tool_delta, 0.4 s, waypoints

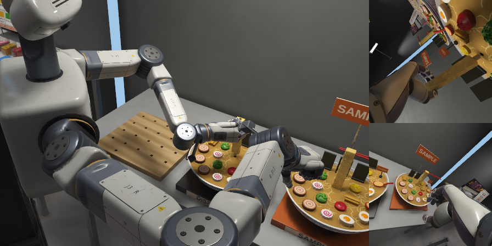R 308 577 614, 18 98 11, 85 -21 49, 35, tips 15 22 125, 24 71 125, 7 71 125, -10 40 66, -22 39 60. L 215 646 957, 55 0 84, -84 0 55, 24, tips 15 -27 125, 24 -66 126, 7 -66 125, -10 -43 56, -22 -41 51. Base. Camera 888, 2 56 83, 100 -3 0

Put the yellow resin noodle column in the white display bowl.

R500500500500500500501t500500500i500499500m500500500r500500500l500500500 L502499499500500500485t502476493i498513496m499511495r500500500l500500500 B500500500
